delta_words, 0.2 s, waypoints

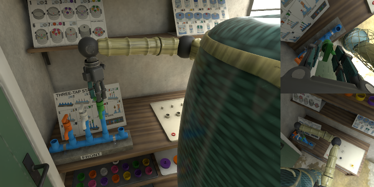R -221 371 667, 0 100 0, 76 0 -64, 40. Base. Camera 722, -2 48 88, 100 4 0

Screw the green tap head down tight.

R down 1 tipaway 0 close 40 B500500500
